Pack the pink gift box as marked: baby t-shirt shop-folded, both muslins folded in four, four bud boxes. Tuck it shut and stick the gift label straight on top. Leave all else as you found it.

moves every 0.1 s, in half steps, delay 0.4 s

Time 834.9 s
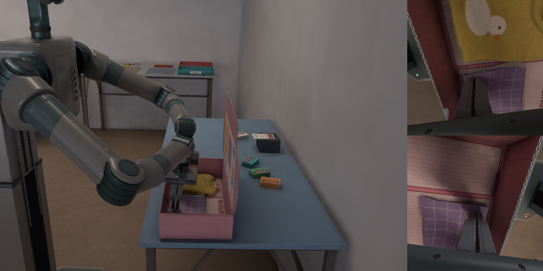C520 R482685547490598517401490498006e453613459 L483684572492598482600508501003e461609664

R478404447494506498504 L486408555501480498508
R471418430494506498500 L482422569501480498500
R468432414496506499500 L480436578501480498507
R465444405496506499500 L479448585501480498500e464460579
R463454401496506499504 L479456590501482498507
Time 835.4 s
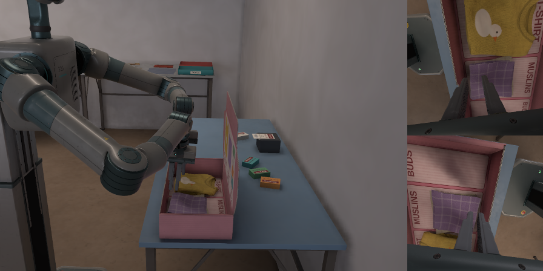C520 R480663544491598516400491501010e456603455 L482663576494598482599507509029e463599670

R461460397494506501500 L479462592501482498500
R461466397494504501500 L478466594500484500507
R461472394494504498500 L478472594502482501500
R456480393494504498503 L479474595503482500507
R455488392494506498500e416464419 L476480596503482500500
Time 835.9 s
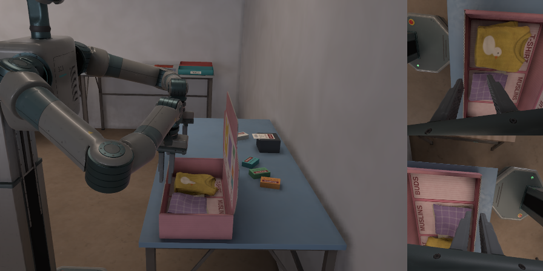C520 R474649527494599513400493505018e450594439 L479650592499598482597505523051e457591685

R452494392496506499500 L476482596501482498506
R450498395496504499500 L478484597501482498500
R446498397496504499503 L479486595501482498506
R444500399496504499500 L479486595501484498500
R442500399496506499500 L479486595501484498506
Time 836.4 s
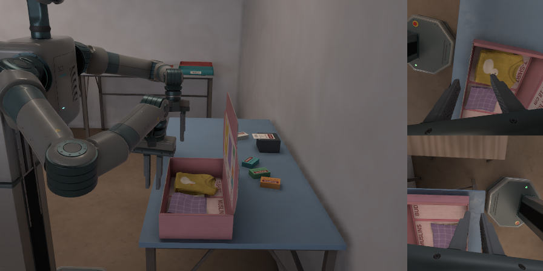C520 R466644505496599510401495509021e435587422 L475644611502599483593505535065e444585702

R439502399494506498500 L479488592501484498500
R438502401 L479490592501484498505
R436504403494504498500 L479490592501484498500
R436504403496504499503 L480490591501484498506
R432506405496504499500 L480492591501484498500
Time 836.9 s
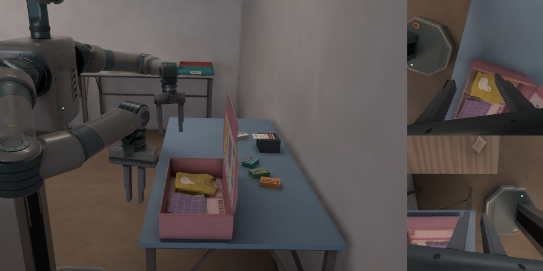C520 R456644484497600507401496513024e413579407 L471641631505599484588503547083e426579716

R432508405496504499500 L481494589501484498506
R431510406496504499500 L481494589502484497500
R431512409496506499503 L481494587502484497504
R434512416496504499500 L483496581501486498500
R441512426496504499500 L486496570501486498500
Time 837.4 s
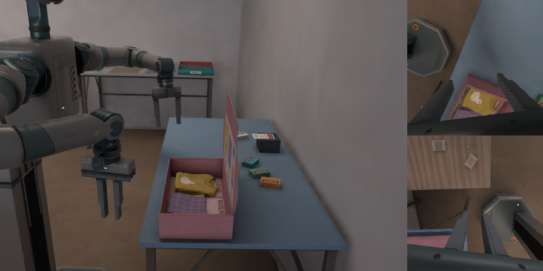C520 R443645463498600504401498516027e387569398 L467639650508599485582502557094e407572725

R454510444497502498500 L488498554
R468506463 L492498537501494498500
R482504478
L498500509500498500500
L498500503
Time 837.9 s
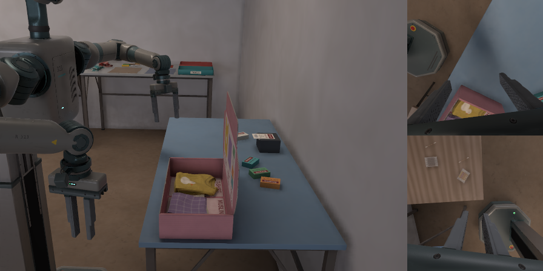C520 R430647445499600501402499519030e364555397 L463638667511599487576501565104e391565730

hold
R497498500 L497498500
hold
B501503498
B503511491
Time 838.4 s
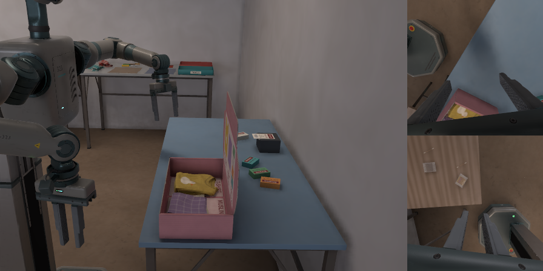C520 R426649440500600501402500520030e358550398 L463638672512598487574500567104e387563731

B506523482
B509535473
B512545465
B514553459
B516559454
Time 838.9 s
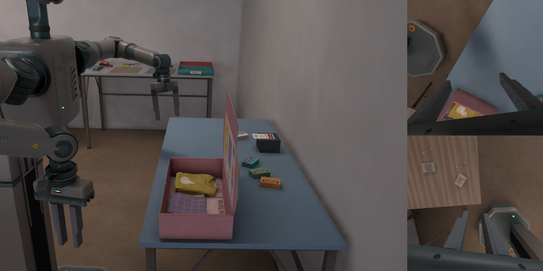C520 R424649441500600501402500522030e357550400 L465638672511599487575500566104e389563732

B518562451
B518562450
B518561451
B516557454
B514551459
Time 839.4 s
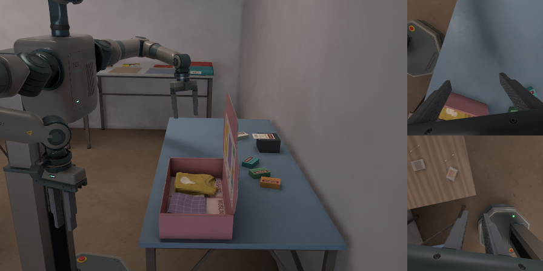C520 R415648459500600500406500535030e343551425 L489638682509598485584500554104e419563750

B512542466
B509532474
B505521483
B502509492
hold
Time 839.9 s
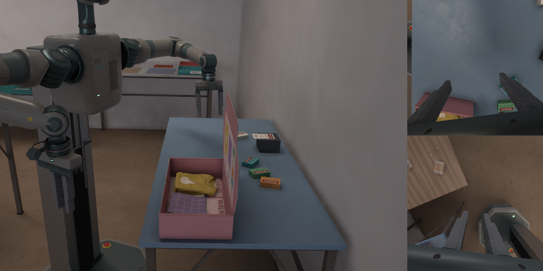C520 R407648481500600500414500551030e330550460 L518639688506598484592501539104e462563767

hold
hold
hold
hold
L509502502
